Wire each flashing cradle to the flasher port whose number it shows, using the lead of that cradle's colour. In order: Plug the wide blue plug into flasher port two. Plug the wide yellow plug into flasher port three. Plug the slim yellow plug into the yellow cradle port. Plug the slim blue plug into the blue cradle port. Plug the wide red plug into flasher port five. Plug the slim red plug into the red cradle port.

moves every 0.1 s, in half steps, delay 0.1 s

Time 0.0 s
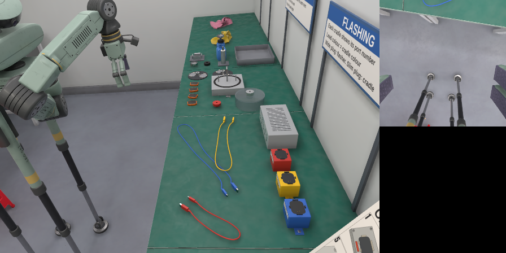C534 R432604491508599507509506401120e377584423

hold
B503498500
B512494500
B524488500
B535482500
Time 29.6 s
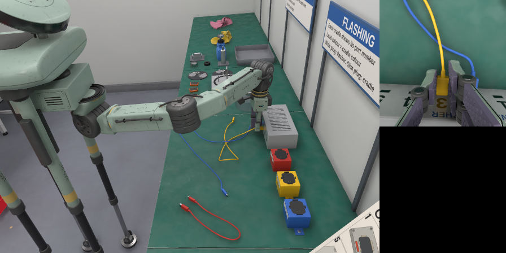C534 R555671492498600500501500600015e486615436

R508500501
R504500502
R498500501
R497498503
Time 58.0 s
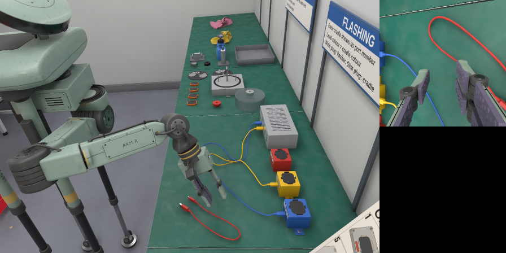C534 R502661394538589475408538492035e394608378

R447496508492446530500
R448494510497448534500
R451494510501448536500
R451492507507448536500
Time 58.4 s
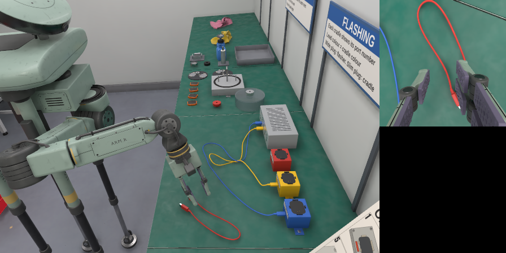C534 R491660396525596484412515455035e389606379

R453492506511448538500e507496499
R458494506513452534500e514496498
R468496506510460528500e516498497
R477498504508472519500
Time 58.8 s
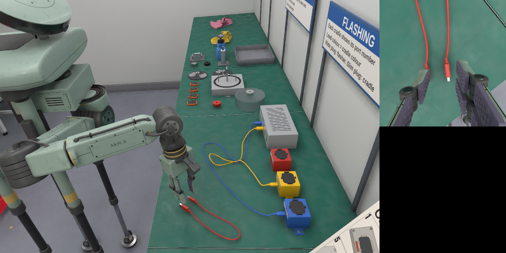C534 R482658398505600497431501428035e391606379

R487498503505484512500
hold
R498500501
R500500500500500500500
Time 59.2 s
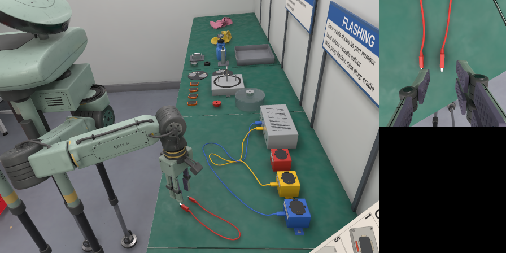C534 R480658398500600499436500423035e392606379

hold
R500500500
R502506499495500504482
R507516499488500510500
R515532503478502521500
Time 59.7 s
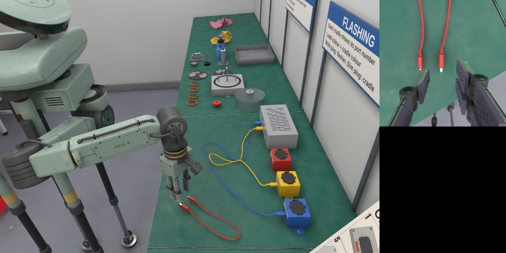C534 R481660398497600496437494423031e395605379

R522546505468502530500e601462512
R525550502462502532500e618462519
R523542502465502527500
R514530501476502518500
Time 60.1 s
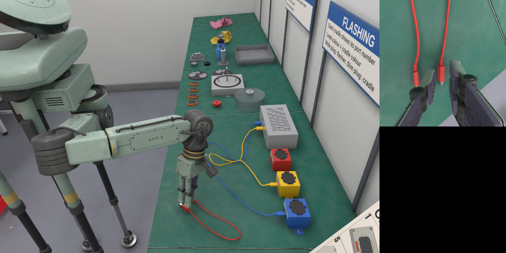C534 R485669398476593472440463429017e417599382

R506520500489500509500
R502514499497500503500
R500510500
R501508502
